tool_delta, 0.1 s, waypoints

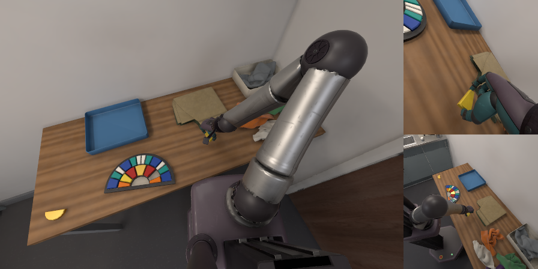R 37 725 407, 13 99 -1, -71 11 70, 32, tips 15 15 124, 15 78 125, 6 45 63, -10 42 56, -22 42 51. Base. Camera 803, 0 87 49, 100 0 0

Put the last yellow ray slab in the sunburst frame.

R648527484497488421485t501515498i501486498m500500500r500500500l500500500 B500499500
